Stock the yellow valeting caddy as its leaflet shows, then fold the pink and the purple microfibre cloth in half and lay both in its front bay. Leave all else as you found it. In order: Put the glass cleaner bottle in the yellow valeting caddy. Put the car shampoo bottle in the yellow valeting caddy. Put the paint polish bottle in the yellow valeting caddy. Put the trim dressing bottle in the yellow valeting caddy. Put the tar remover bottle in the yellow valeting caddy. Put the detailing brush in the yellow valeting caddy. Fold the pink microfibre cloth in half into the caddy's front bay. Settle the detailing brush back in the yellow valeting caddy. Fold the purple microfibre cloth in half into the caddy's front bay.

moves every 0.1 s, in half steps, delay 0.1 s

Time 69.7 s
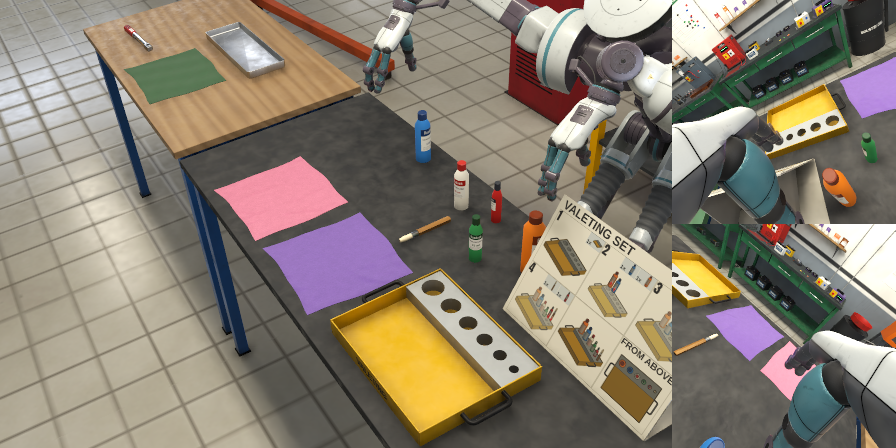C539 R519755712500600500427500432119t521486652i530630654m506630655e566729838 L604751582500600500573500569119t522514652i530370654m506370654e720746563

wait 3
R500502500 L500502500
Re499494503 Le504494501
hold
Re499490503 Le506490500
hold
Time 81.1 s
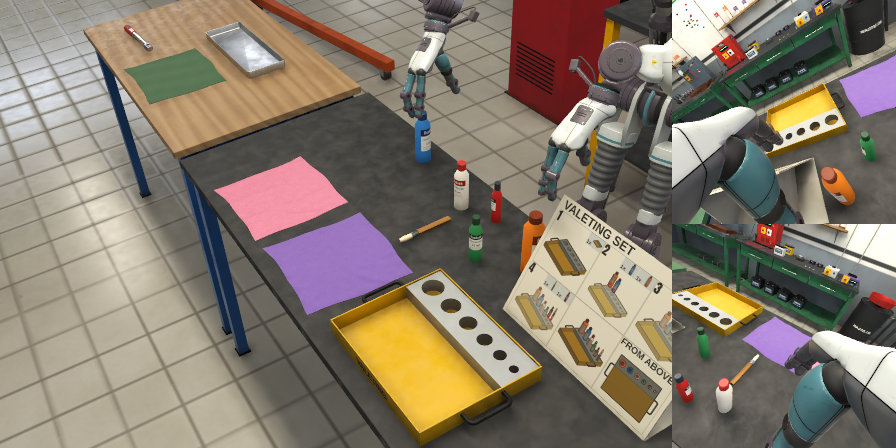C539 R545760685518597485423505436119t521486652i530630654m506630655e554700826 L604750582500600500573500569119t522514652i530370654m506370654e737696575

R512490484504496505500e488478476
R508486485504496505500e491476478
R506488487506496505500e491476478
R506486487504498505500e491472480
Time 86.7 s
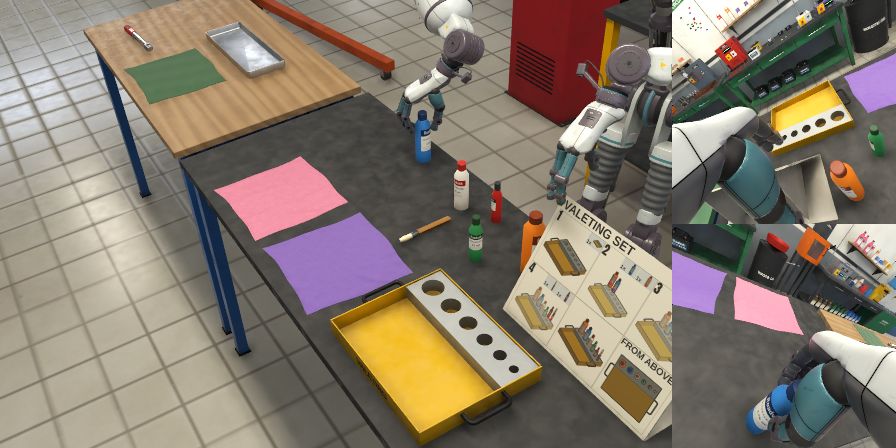C539 R538797715500600501400500504040t521526653i530587655m506586655e551698819 L608752579501600497573501569119t522514652i530370654m506370654e741697575

Rt500499500m500495500
Rt500506499i500495499m500499499
Rt501519496i500488497m500496498
R499498498t502525494i500485496m500495497
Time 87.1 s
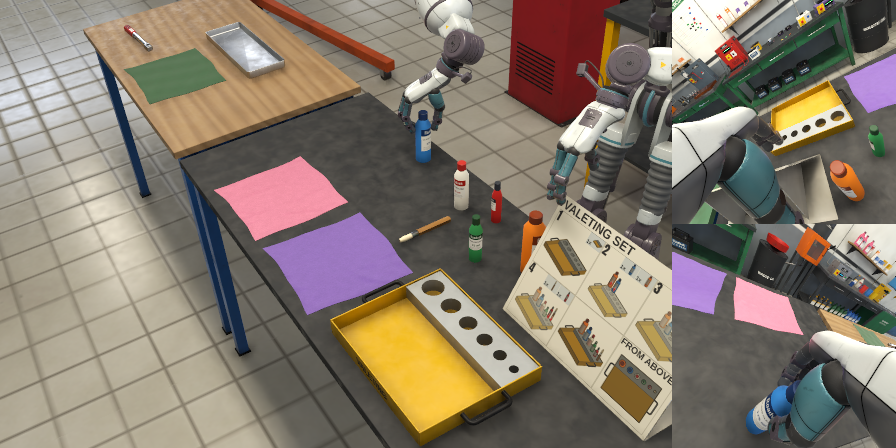C539 R538797715500600501400500504037t521527653i530585655m506583654e551698819 L608752579501600497573501569119t522514652i530370654m506370654e741697575

R499480496t502523495m500494498
R499460490t502523495i499484496m500492498
R499452463500498500500t502526493i499482495m500492497e489476472
R496454430502496499500t503528493i499481495m501491497e475470435
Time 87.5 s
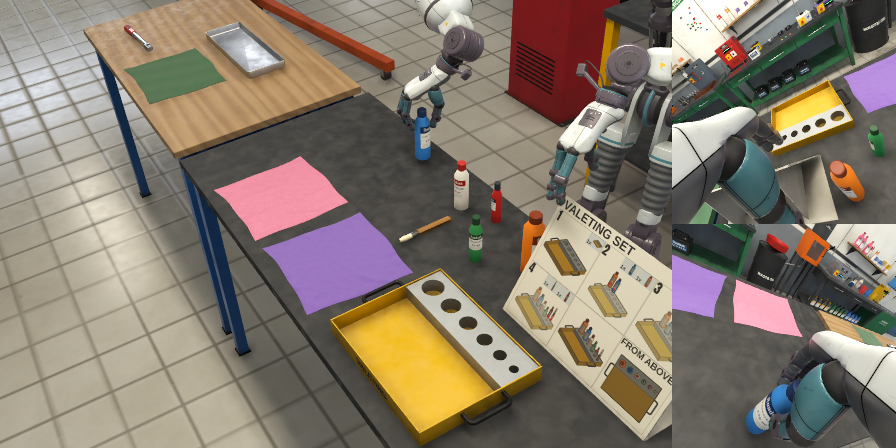C539 R538791711500600500400500503035t521528653i530585655m505582654e550695817 L608751579501600497573502569119t522514652i530370654m506370654e740697575

R494462403502494499500t503530492i500479494m501491497e469472409
R494470391501494497500e470476394
R494476389501494497500e474480393
R494476391500494500500e479484395
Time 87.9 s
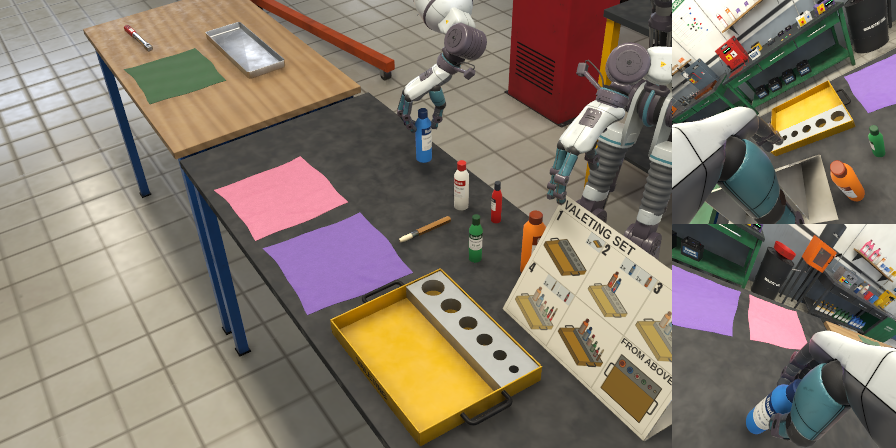C539 R536784689501600502400501499034t521529653i531585655m506582654e544690796 L608752578501600497573501569119t522514652i530370654m506370654e740697575

R497480392500492500500e486486397
R499484391500490500500e491490398
R498484389500490500500e496490401
R500490389501490497500e498496402
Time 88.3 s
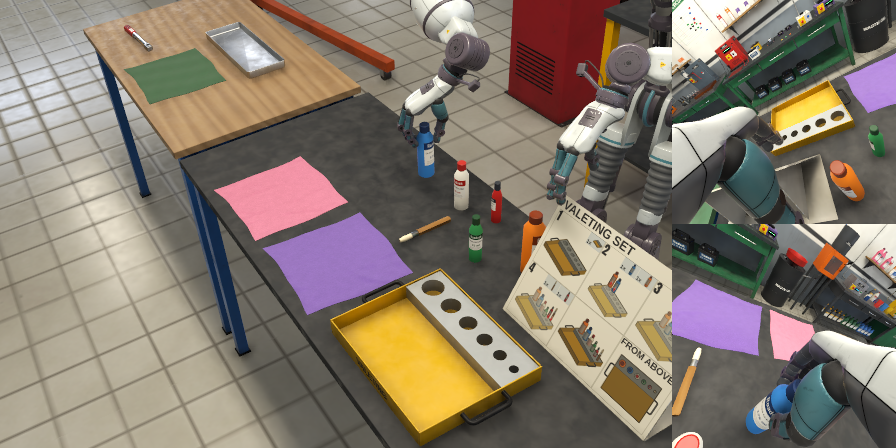C539 R536780665502600503400502493034t521529653i531585655m506582654e542688773 L608752579501600497573501569119t522514652i530370654m506370654e740697575

R498490387499488498500e503496405
R498490389498488501500e508498407
R499490391498486501500e511500410
R501492391498486501500e514502412
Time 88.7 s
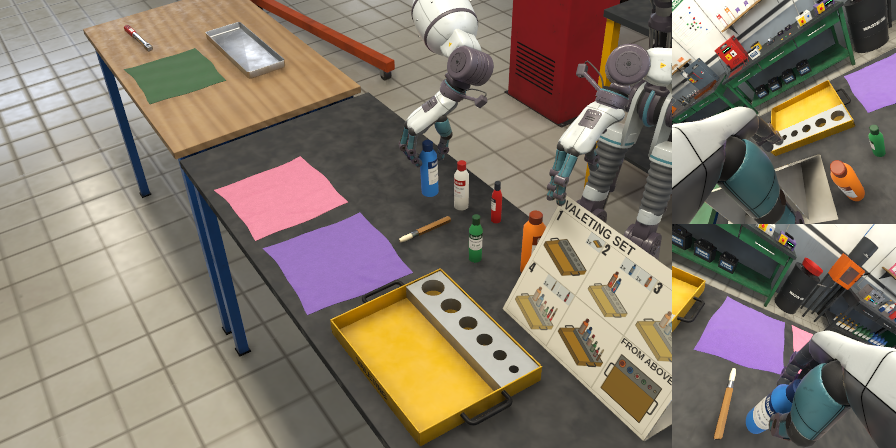C539 R536779644503600504401503485034t521529653i531585655m506582654e543687752 L608752578501600497573502569119t522514652i530370654m506370654e740697575

R501494391498486501500e518506412
R500494389498486501500e521508414
R500494389496486501500e525510414
R503502390497486503500e530516415
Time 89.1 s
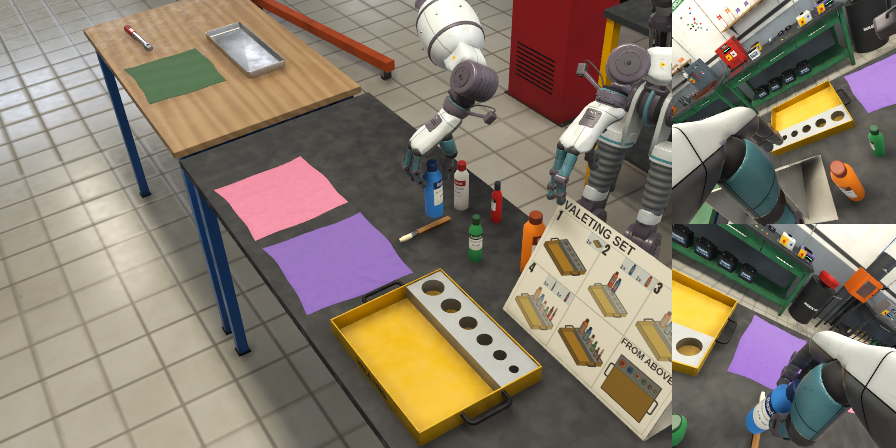C539 R537778616503600504404504473034t521529653i531585655m506582654e548689732 L608752579501600497573501569119t522514652i530370654m506370654e740697575

R503496390497486503500e534514416
R503498390497488503500e538516414
R503504392497488503500e542522413
R503502390495488504500e548524413
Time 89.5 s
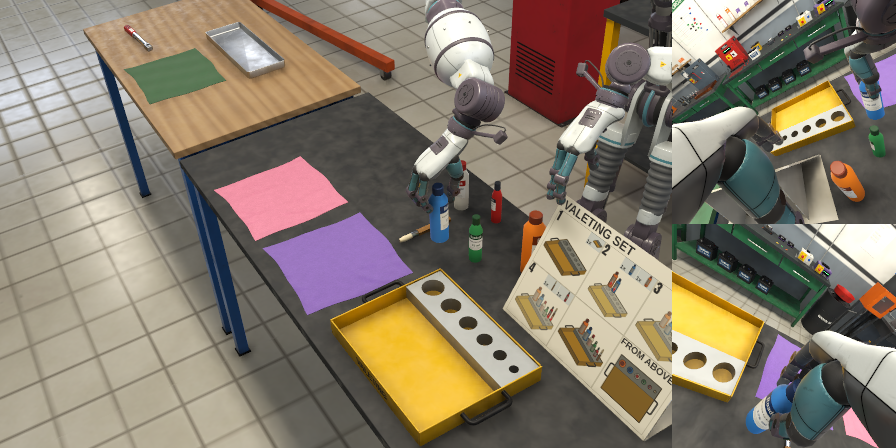C539 R537778595502600504406503465034t521529653i531585655m506582654e557693713 L608752579501600497573501569119t522514652i530370654m506370654e740697575

R502502388494490502500e556526411
R503506392497492503500e564532406
R504512394497494503500e577540404
R504510394495494504500e587542405
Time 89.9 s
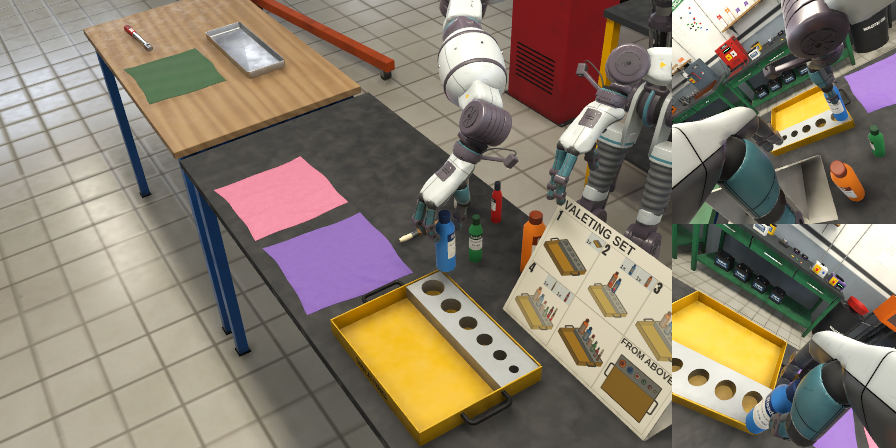C539 R539779568502600502409503458034t521529653i531585655m506582654e572700692 L608752579501600497573501569119t522514652i530370654m506370654e740697575

R502510415495494504500e582546421
R503520444e564548444
R498512473497498505500
hold
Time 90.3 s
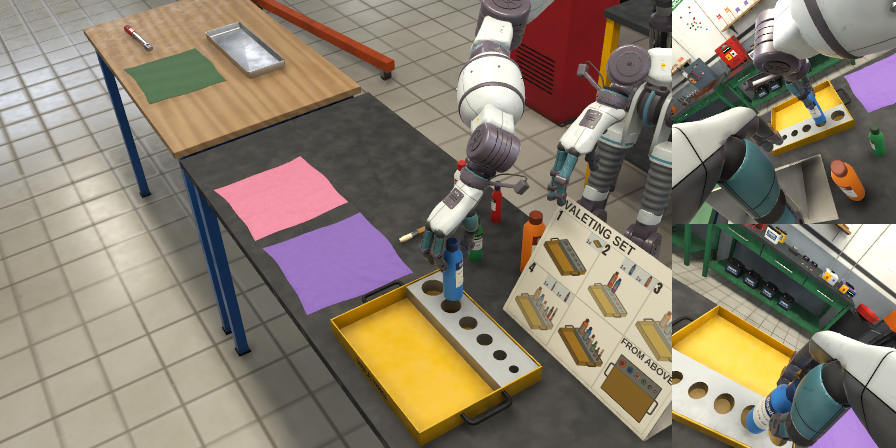C539 R540782554501600501411501455034t521529653i531585655m506582654e587709678 L608752578501600497573501569119t522514652i530370654m506370654e740697575

hold
Rt504530491
hold
hold
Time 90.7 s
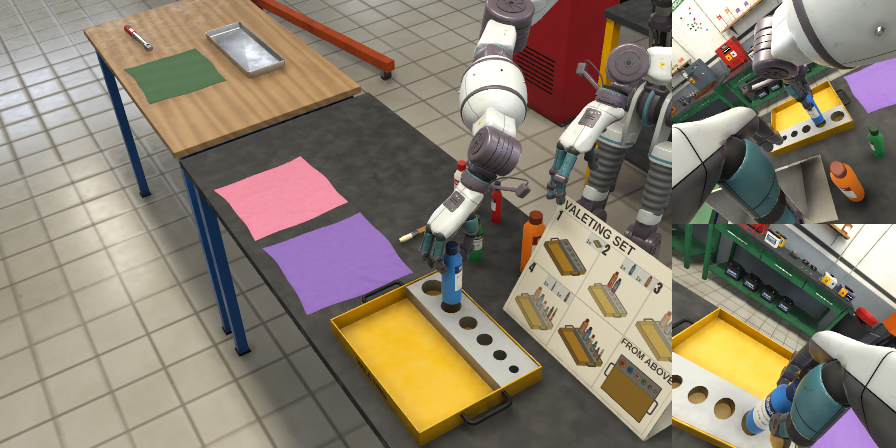C539 R539782555500600501411500455034t521529653i531585655m506582654e586709679 L608752579501600497573501569119t522514652i530370654m506370654e740697575

hold
R500500500
R500500500
hold
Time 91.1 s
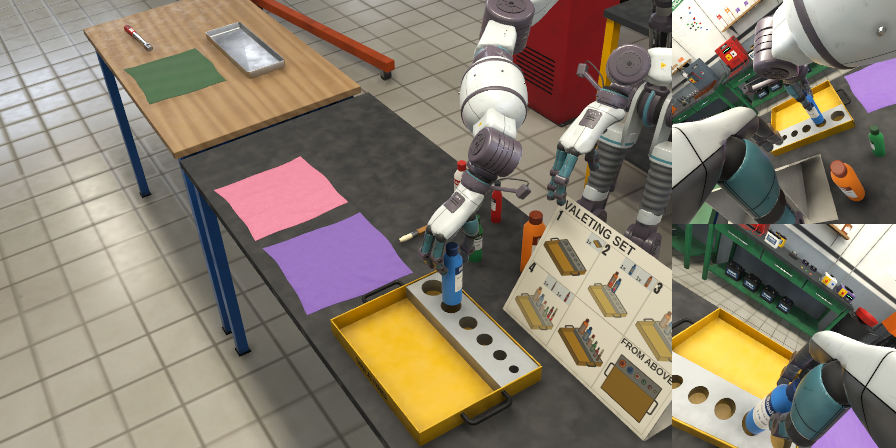C539 R539782554499600501411500455034t522529653i531585655m506582654e587709679 L608752579501600497573501569119t522514652i530370654m506370654e741697575

hold
hold
R497510503497500499500
R493520504497500497500e490522509
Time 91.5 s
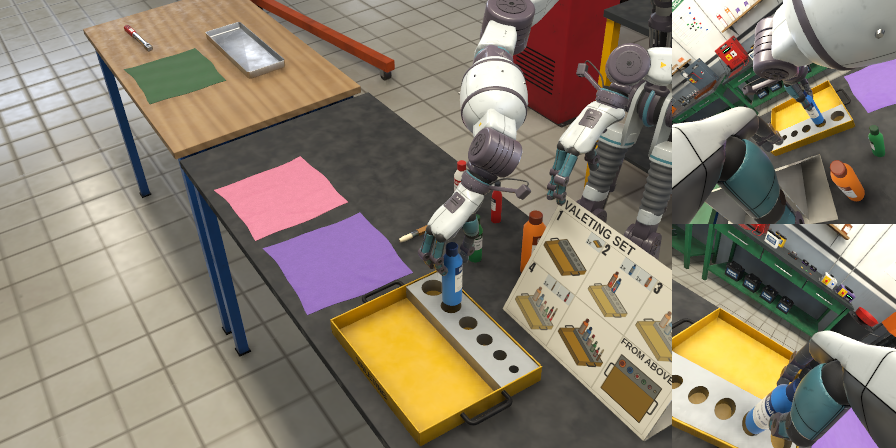C539 R539783554500600500411500455034t522529653i531585655m506582654e586709679 L608752579501600497573502569119t522514652i530370654m506370654e741697575

R495526504e495528506
R498526501e503526501
R499524498498500501500e506526500
R502530499e512530498
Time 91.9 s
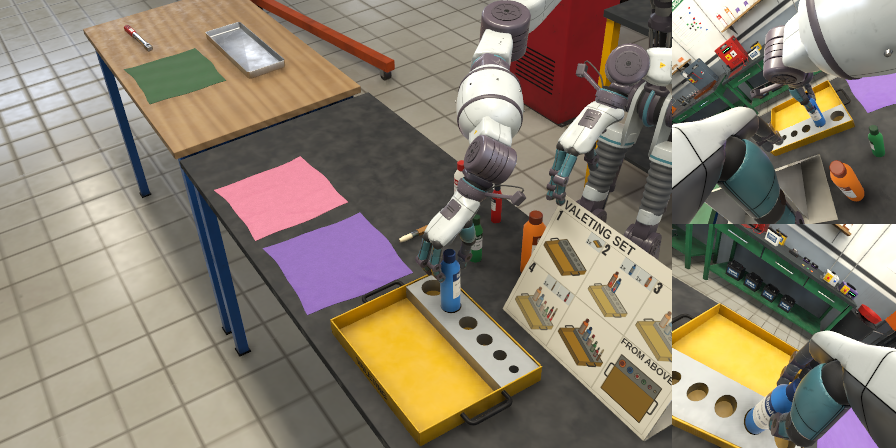C539 R538789555501600499411500455034t522529653i531585655m506582654e586715680 L608752579501600497573502569119t522514652i530370654m506370654e740697575

R504538501
R501538502
R500522500
R498506501
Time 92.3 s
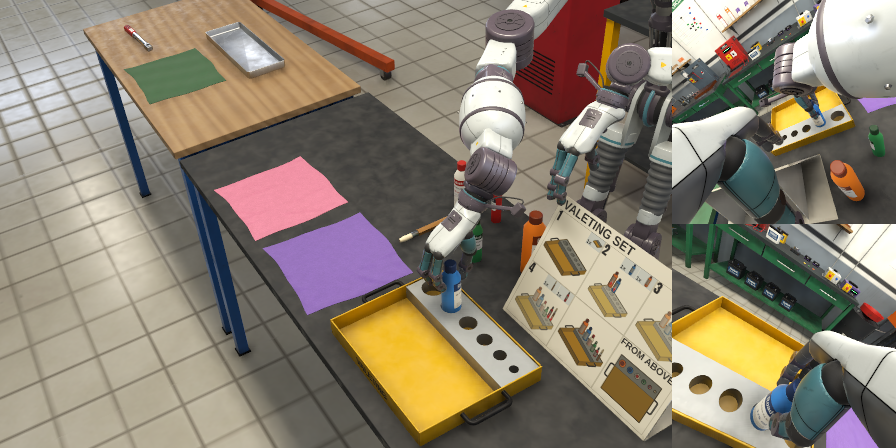C539 R539796555501600499411500455034t522529653i531585655m506582654e589720679 L608752579501600497573501569119t522514652i530370654m506370654e741697575

Ri498478493
hold
hold
hold
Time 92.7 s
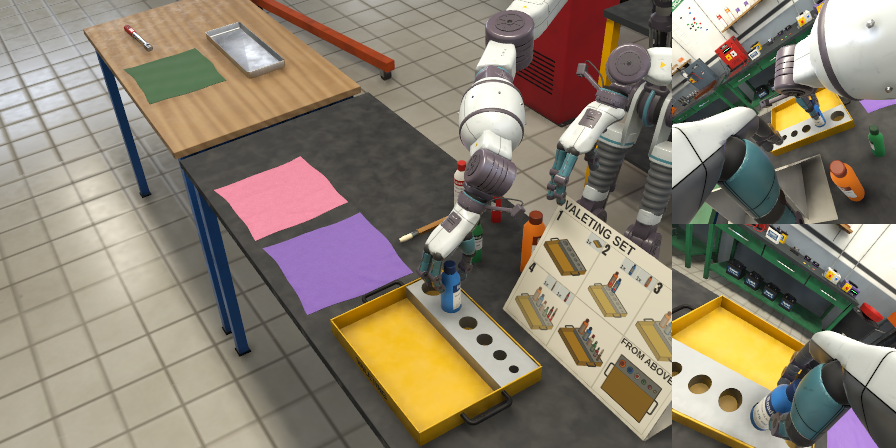C539 R539796555501600498411500455034t522529653i530585655m506582654e589720679 L608752579501600497573502569119t522514652i530370654m506370654e741697575

hold
hold
R501498502
hold
hold
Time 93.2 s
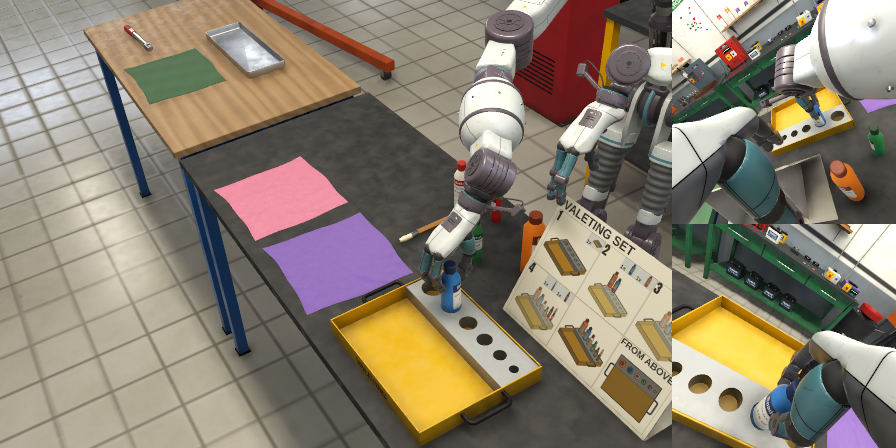C539 R539796555501600498411500455034t522529653i530585655m506582654e588720679 L608752579501600497573501569119t522514652i530370654m506370654e741697575

hold
Rt501515497i500489498m501495499 L503492484
R500498500t499500500i500499500m500499500 L504484465500498500500
Rt500499500i500501500m500501500 L507474443e513486502
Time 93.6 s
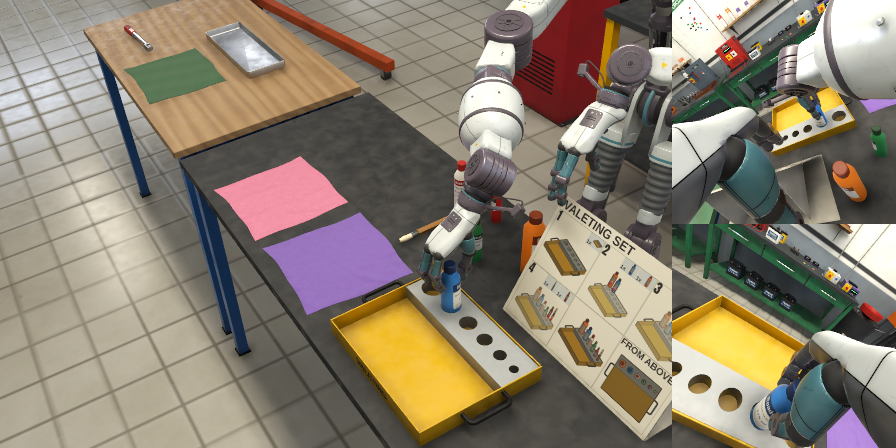C539 R539796555501600498411500455037t522527653i530586655m506583655e588720679 L608750574501600497572501569119t522514652i530370654m506370654e741697575

R500494500 L509468428504498501500e517484501
R500478500t501500500i500501500m500501500 L508464420506500500500e517488501
R500466500i500501500m500501500 L507472424508502499500e511494501
R500448500t500496500i500505500m500506500 L505474437506502500500e507492502
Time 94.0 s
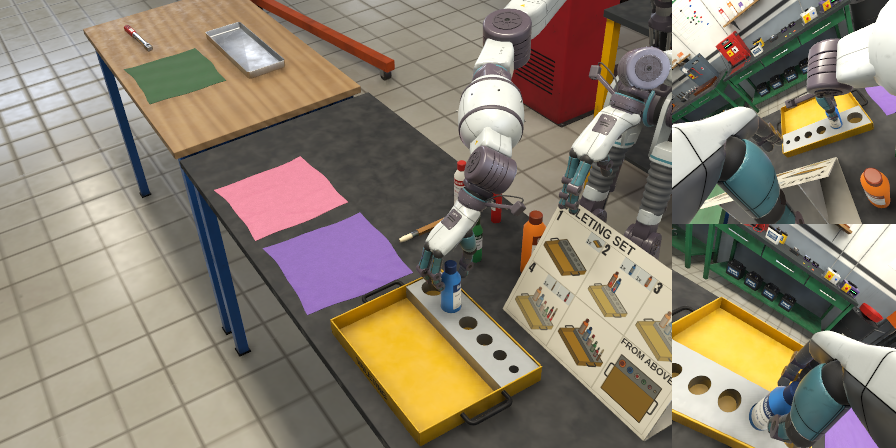C539 R539792555501600498411500455039t522526653i530587655m506584655e586718680 L610743559501600502572498569119t522514652i530370654m506370654e744694576

R503442503t499493500i500508500m500510500 L506484458504502499500
R517434514502496499500t499491500i500510500m500512500 L504494480
R531426526502494499500t499490500i500510500m500512500
R548430539500494500500t500490500i500510500m500512500e433454559
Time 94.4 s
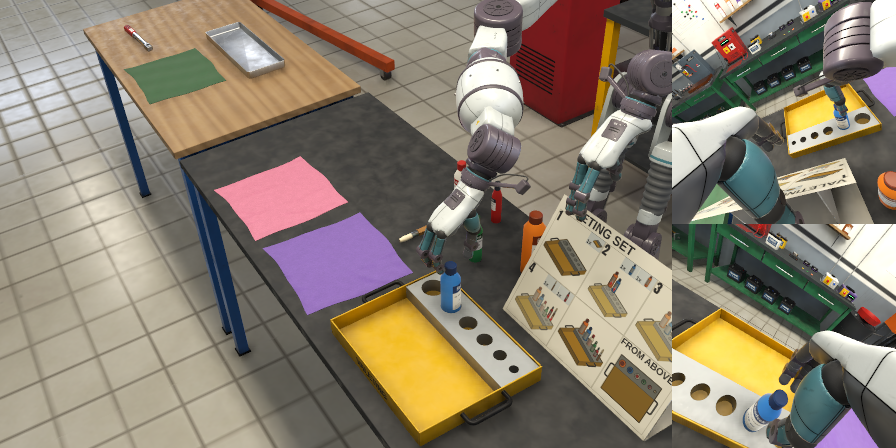C539 R543776559500600499412499453063t521516653i530599655m505599655e579710686 L611741553501600504573496568119t522514652i530370654m506370654e745693576

R566448550500494500500t500490500i500510500m500511500e438460562
R576468555502492499500e447474557
R582478554503492497500t500497500e459482549
R586490552503492497500e468488539
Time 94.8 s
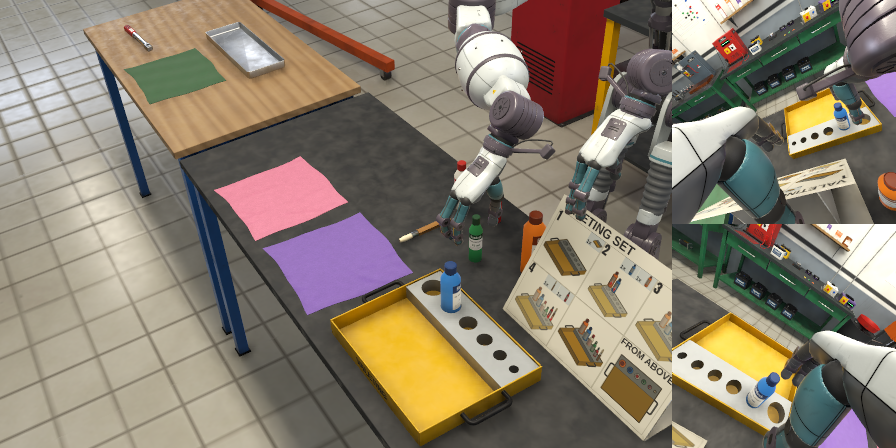C539 R557769569499600498414498449079t521508653i530607655m505607655e566704699 L611741554501600503573497568119t522514652i530370654m506370654e745693576

R585496550503494497500e475490533
R585502550503496497500e481496525
R587508550e487500519
R587512548504498499500e492502513
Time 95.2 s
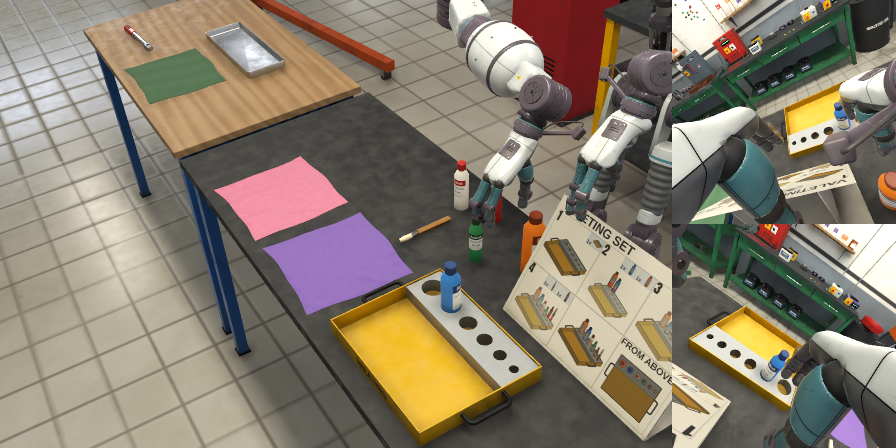C539 R578770582500600499416499446079t521508653i530608655m505608655e561703705 L611741554501600503573497568119t522514652i530370654m506370654e745694576

R582516545e496504508
R564522536e499510503
R543518522e500508500
R522512510
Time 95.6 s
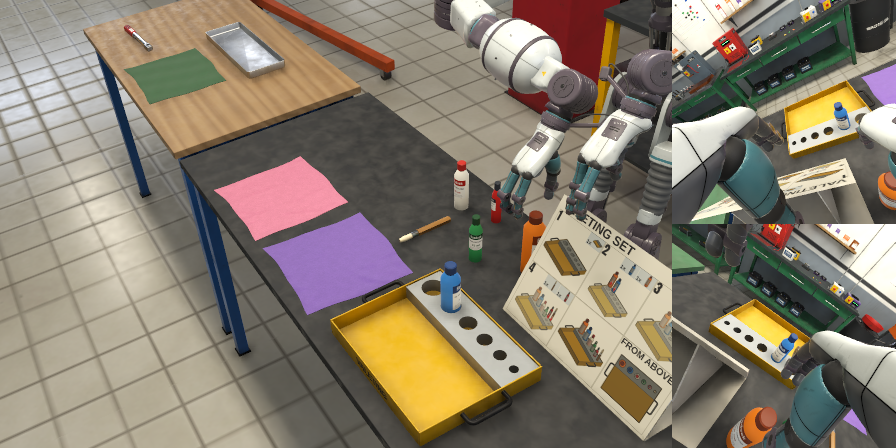C539 R590773588499600499416499446079t521508653i530608655m505608655e561704707 L611741554501600503573497568119t522514652i530370654m506370654e745693576

hold
hold
hold
R501526502t500502500m500498500 L500500500
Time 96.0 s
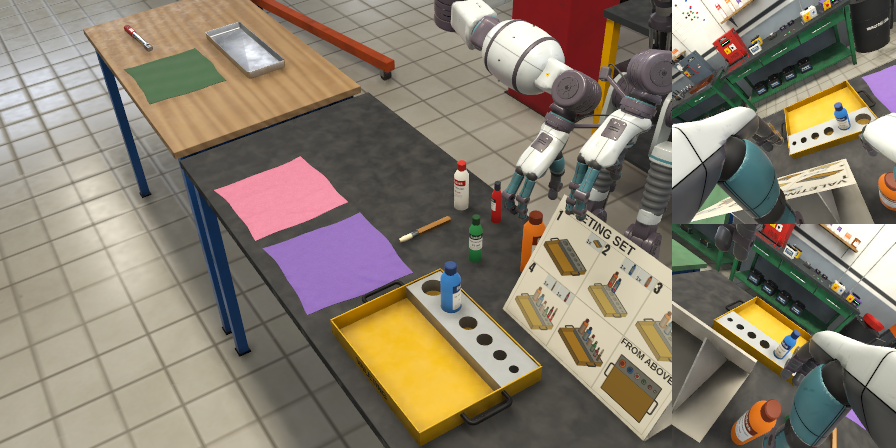C539 R591773589500600500416500445079t521508653i530608655m505608655e561704706 L611741554501600503573497568119t522514652i530370654m506370654e745693576

R501552502t500505500i500497500m500495500
R500574500e505538496
R499576498t500504500m500495500e507536496
R502566499t500504500i500497500m500495500e506532498
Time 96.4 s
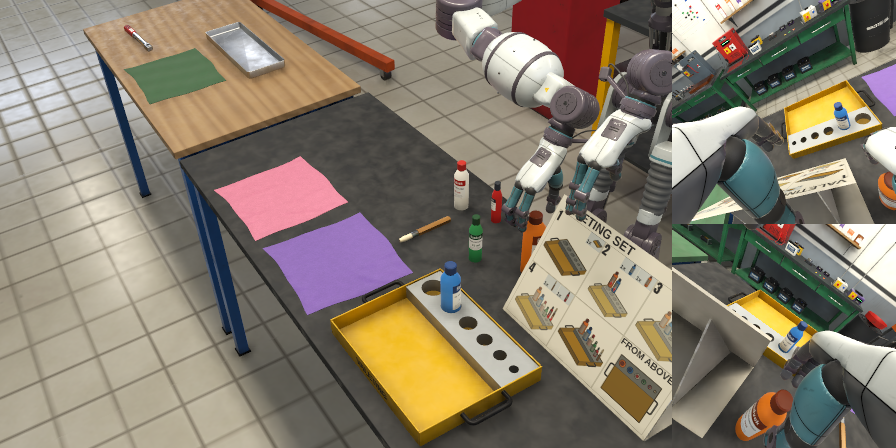C539 R591787589500600501416500445071t521513653i530605655m505603655e562712706 L611741554501600503573497568119t522514652i530370654m506370654e745693576

R502546499m500495500
R501522502t500503500i500497500m500495500
Rt500503500i500496500m500494500
R500500500t500504500i500496500m500494500
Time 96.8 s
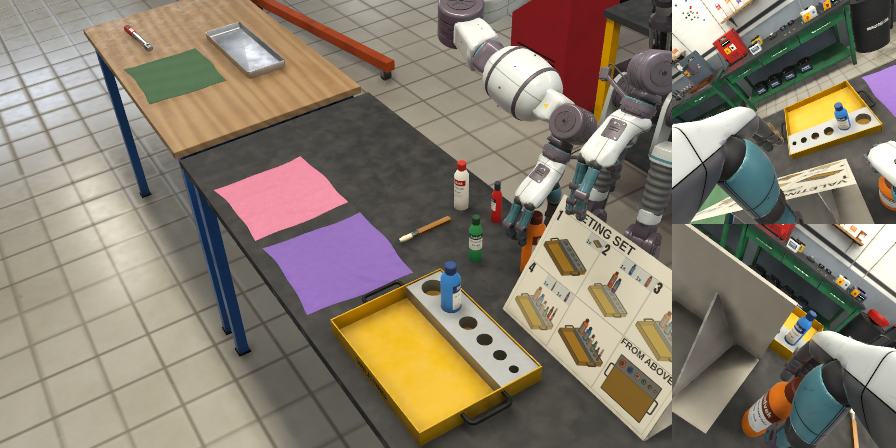C539 R591793589500600500416500445062t521516653i530602655m506596655e563715706 L611741554501600503573497568119t522514652i530370654m506370654e745693576

Ri500496500m500494500
Rt500504500i500495500m500494500
Rt500504500i500495500m500494500
Rt500504500i500494500m500494500
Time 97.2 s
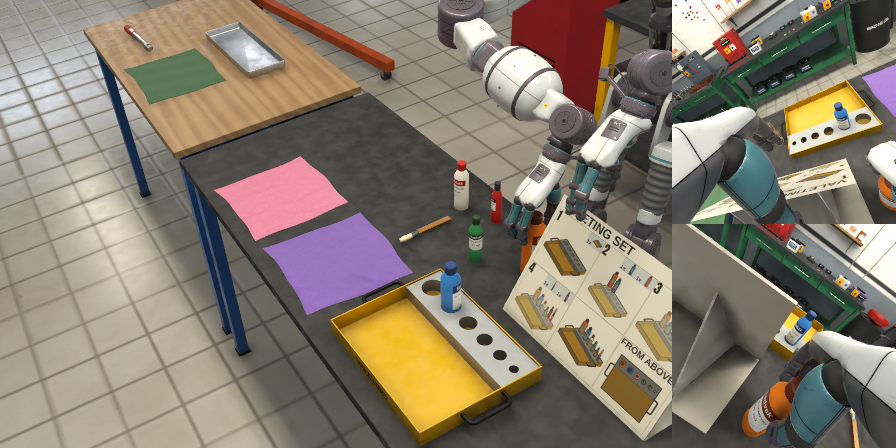C539 R591794589500600500416500445051t522521653i530596655m506589655e563715705 L611741553501600503573497568119t522514652i530370654m506370654e745693576

Rt500504500i500494500m500494500
Rt500505500i500493500m500500499
Rt500500499i500493499
Rt500501499i500498499m500498499
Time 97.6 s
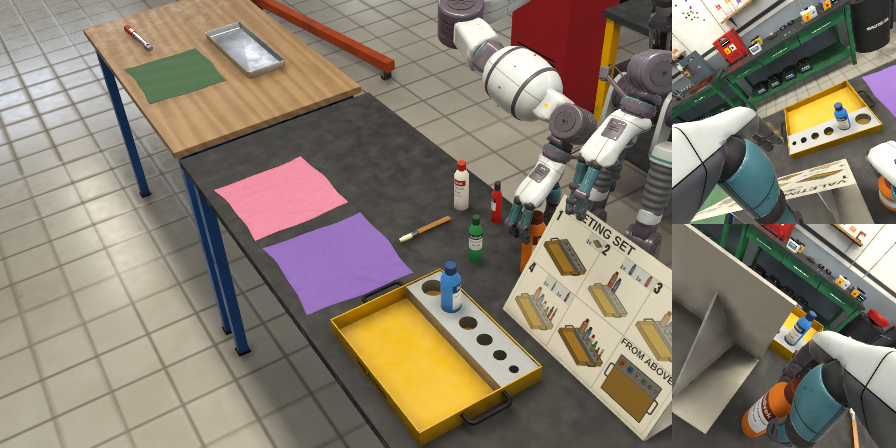C539 R591794589500600500416500445045t522523654i530590655m505587654e563715705 L611741554501600503573497568119t522514652i530370654m506370654e745693576

R500496500t500512498i500491498m501493499
R500476500t502525496i500486497m501490498
R503452501t503534492i499480495m501489497
R509424501m500489496e494456502
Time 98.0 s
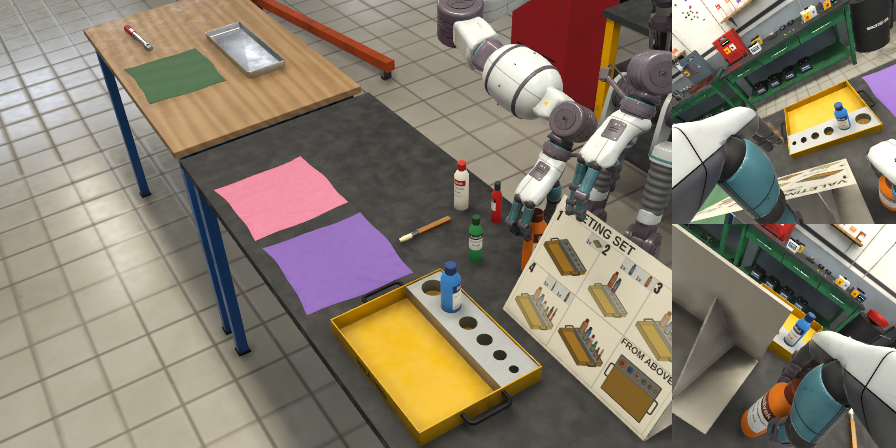C539 R591789589500600500416500445042t522524653i530588655m506585655e562713706 L611741553501600503573497568119t522514652i530370654m506370654e745693576

R518410503i499479495m500488496e497448499
R520418504e497456499
R516444505e499472498
R507474502e499488498
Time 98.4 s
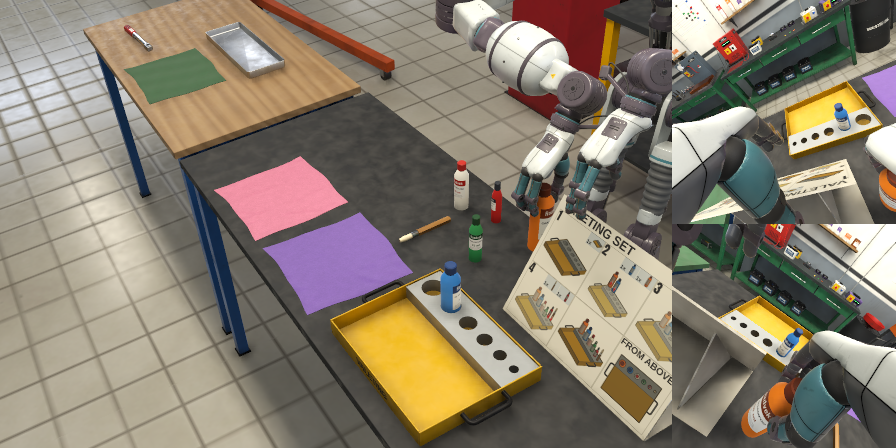C539 R595773590500600500416500445041t522524653i530588655m505585655e562704706 L611741554502600504573496568119t522514652i530370654m506370654e745693576

Re499492498
hold
hold
hold
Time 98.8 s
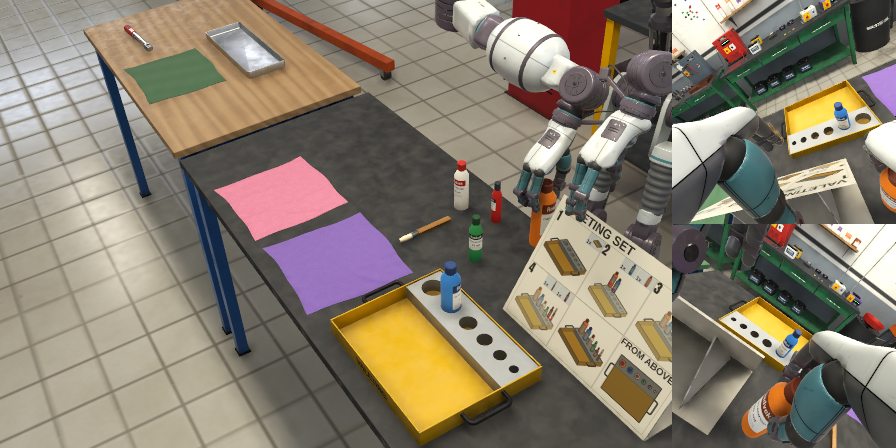C539 R594772589500600500416500445041t522524653i530588655m505585655e561704705 L611741553501600503573497568119t522514652i530370654m506370654e745694576

R503496501
hold
R503498501
hold
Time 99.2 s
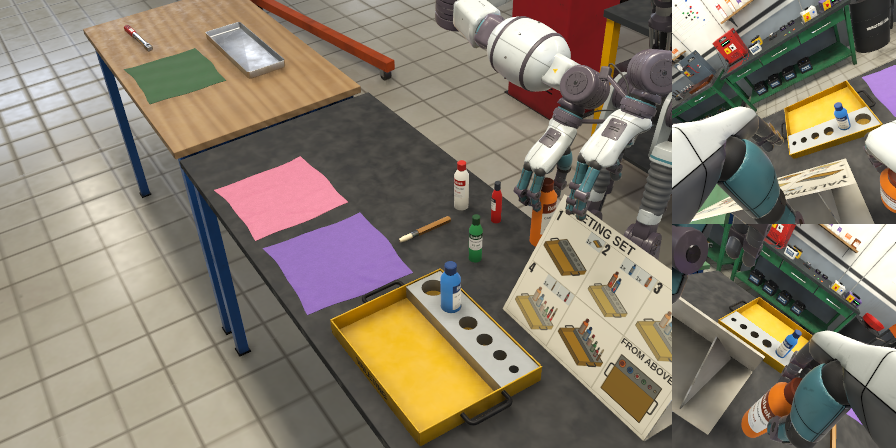C539 R595771590500600500416500445041t522524653i530588655m505585655e561703705 L611741554501600503573497568119t522514652i530370654m506370654e745694576

hold
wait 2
B501502499
B502504496
B503507492
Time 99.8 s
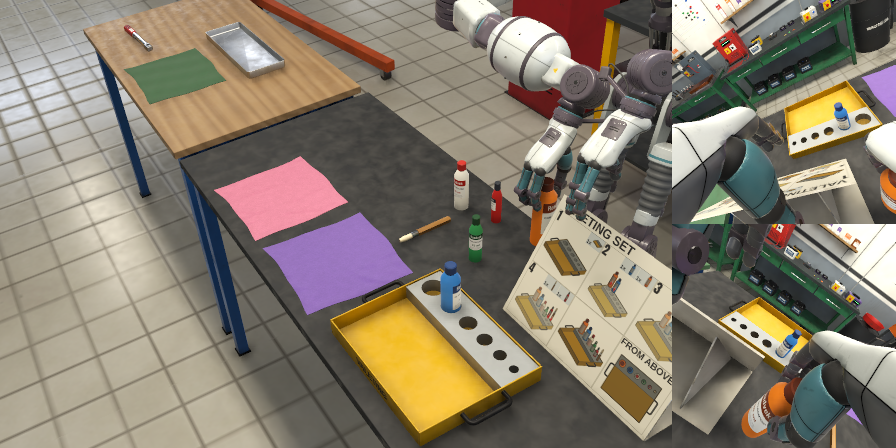C539 R595771590500600500416500446041t522524653i530588655m505585655e562703705 L611741554501600503573497568119t522514652i530370654m506370654e744693575

B504511490
B506514487
B507517484
B508520481
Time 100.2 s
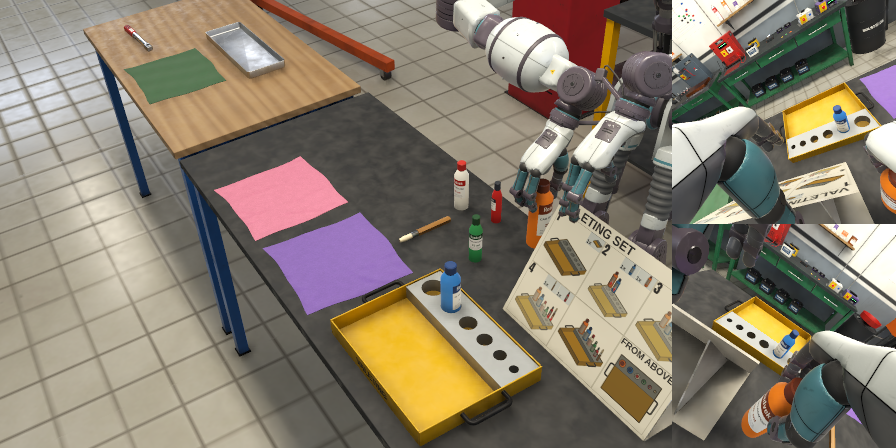C539 R591771588500600500414500449041t522524653i530588655m505585655e563703705 L605741551502600503576497565119t522514652i530370654m506370654e740694567

B509522479
B510525477
B511527475
B513529472
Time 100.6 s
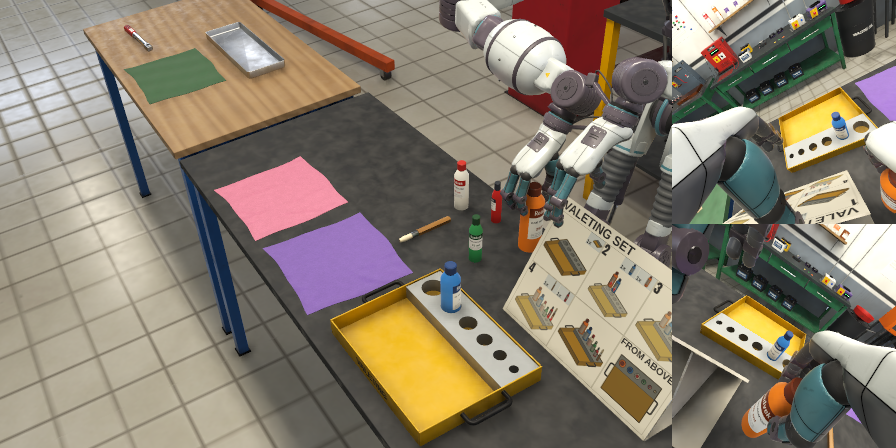C539 R585771585500600500411500455041t522524653i530588655m505585655e565703704 L597741547502600503580497560119t522514652i530370654m506370654e732694554

B514531470
B514533469
B515535467
B515536466
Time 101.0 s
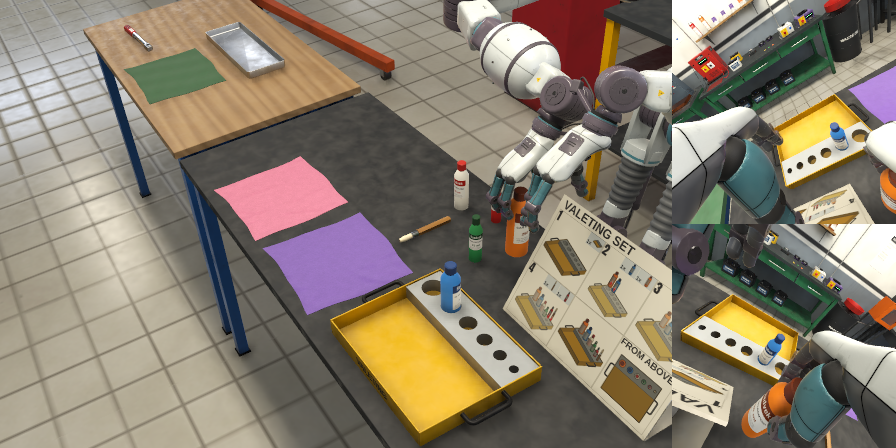C539 R576772582500600500407500464041t522524653i530588655m505585655e567704702 L584741543502600503585497552119t522514652i530370654m506370654e720694537

B516537465
B516538464
B517538463
Rt501532492m501487495 B517538463
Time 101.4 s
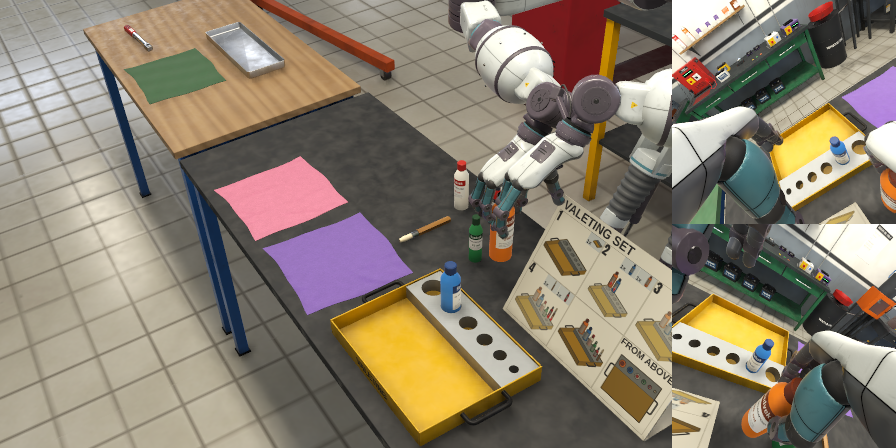C539 R566771579500600500403500474041t522524653i530588655m505585655e570703700 L570741540502600503591497542119t522514652i530370654m506370654e703694519

B517539463
B517539463
B517538464
B516537464
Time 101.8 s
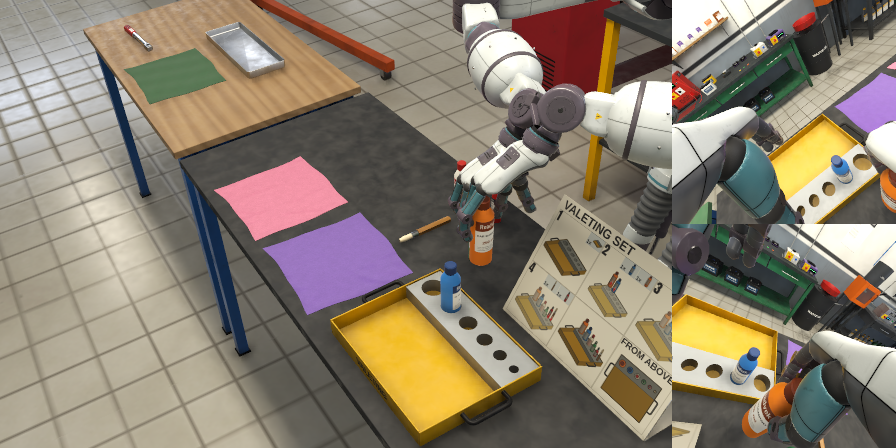C539 R556771578500600500401500484041t521524653i530588655m505584654e572703697 L556741538503600503594497533119t522514652i530370654m506370654e685693503

B516537465
B515536466
B515534468
B514532469
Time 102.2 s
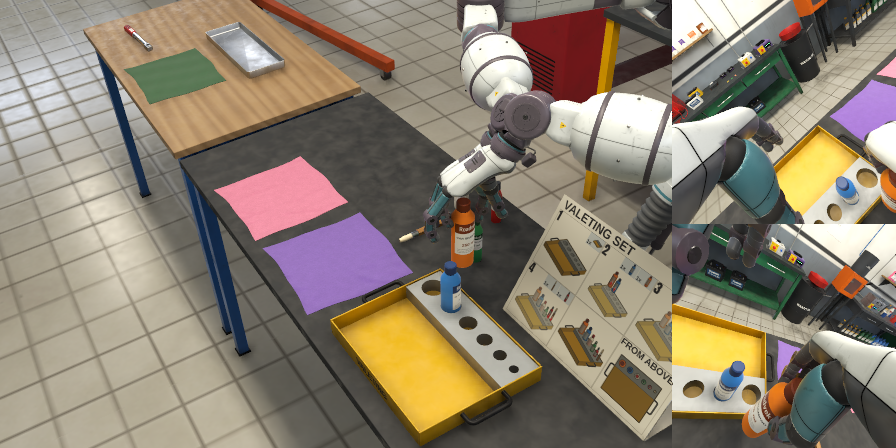C539 R544772577500600500400500496041t521524653i530588655m505584654e574703694 L540741538503600502598496522119t522514652i530370654m506370654e666694489

B513531471
B512529472
B511527474
B510524477
